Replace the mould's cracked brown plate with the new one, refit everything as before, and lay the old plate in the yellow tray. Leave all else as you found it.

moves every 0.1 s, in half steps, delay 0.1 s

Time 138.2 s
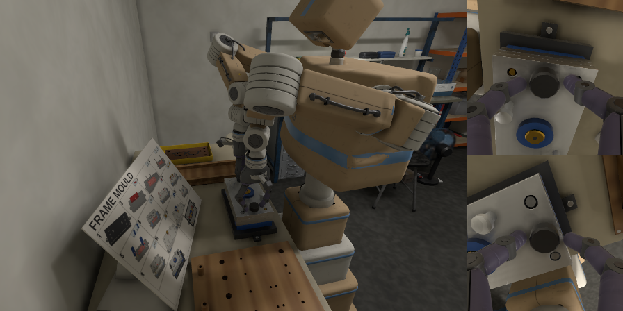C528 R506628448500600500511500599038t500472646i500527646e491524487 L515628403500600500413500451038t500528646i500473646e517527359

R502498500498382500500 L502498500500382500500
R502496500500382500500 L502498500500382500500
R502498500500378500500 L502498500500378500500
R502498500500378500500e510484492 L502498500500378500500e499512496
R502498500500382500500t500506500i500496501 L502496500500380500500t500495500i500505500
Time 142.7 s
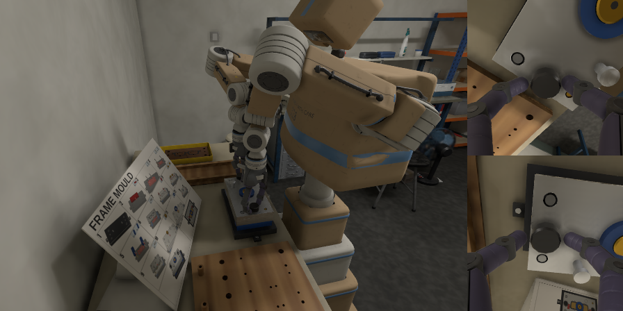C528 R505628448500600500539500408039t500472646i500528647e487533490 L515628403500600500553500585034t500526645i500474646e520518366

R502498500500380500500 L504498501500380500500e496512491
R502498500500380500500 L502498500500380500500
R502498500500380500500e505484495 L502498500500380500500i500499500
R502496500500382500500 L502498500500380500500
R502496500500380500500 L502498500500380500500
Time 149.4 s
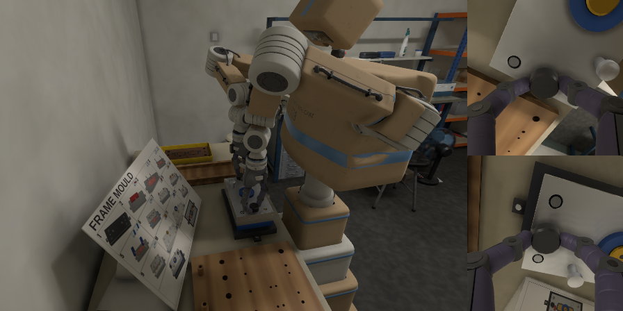C528 R505629448500600499542500409024t500480645i500521646e487533491 L515629403500600500571500571024t500520645i500479646e520517367

Rt500496500i500504500 Lt500504500i500496500
R502494500t500490500i500510500 L502494500t500509499i500490499
R502492500t500488500i500511500 L502492500t500512500i500489500
R502486500t500491500i500508500 L502486500t500509500i500492500
R502476500t500496500 L502476498t500504500
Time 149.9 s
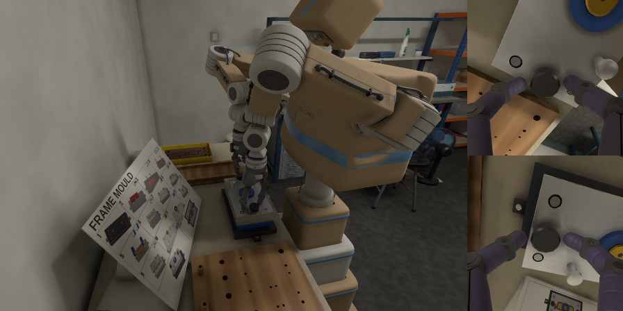C528 R506628448500600499542500409043t500470646i500529647e487533491 L515628403500600500571500571042t500530646i500471646e520517366

R502456502 L503456497e521464490
R500440508t500501500e510452521 L506440491
R499434524 L509434477
R496434538 L510434461
R491438551 L513438450
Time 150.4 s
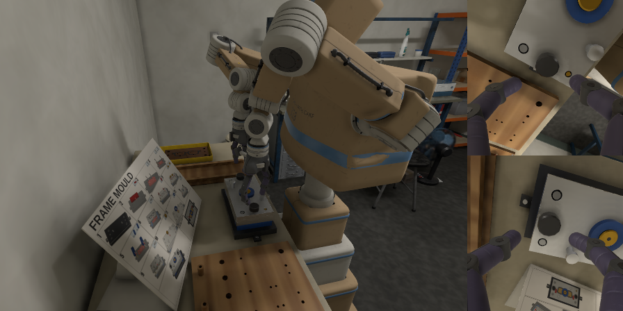C528 R505616450500600499542499409050t500466646i500533647e489523495 L515616400500600500571500571050t500534646i500467646e526507362

R490444555 L514446446
R492458547 L512458455
R496474530e513476534 L508472471
R499486514e512480513 L503486484
R501494504
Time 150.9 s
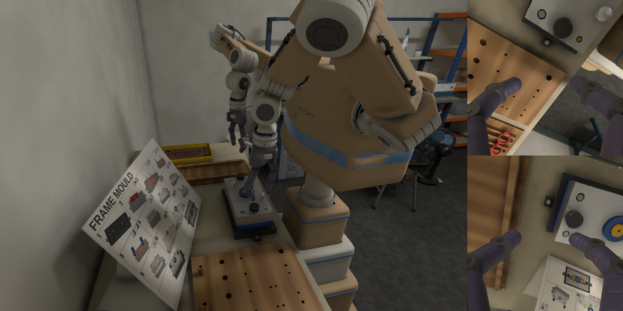C528 R503604462500600499542499409050t500467646i500533647e492515511 L518604389500600500571500571050t500534646i500467646e536498349

hold
hold
hold
L504498501
hold
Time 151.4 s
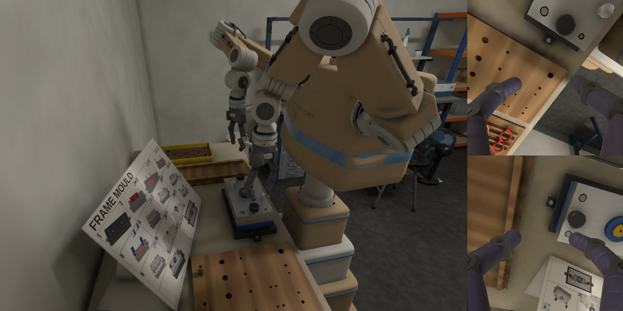C528 R502604462500600499542500409050t500467646i500533647e493514512 L518604388500600500571500571050t500534646i500467646e536498348

hold
hold
hold
hold
hold
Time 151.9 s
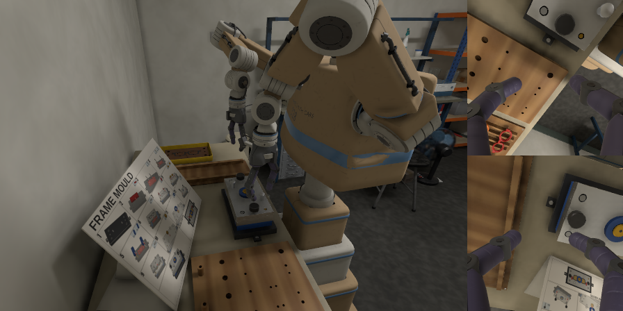C528 R502604462500600500542500409050t500467646i500533647e493514511 L518604388500600500571500571050t500534646i500467646e536498348

done
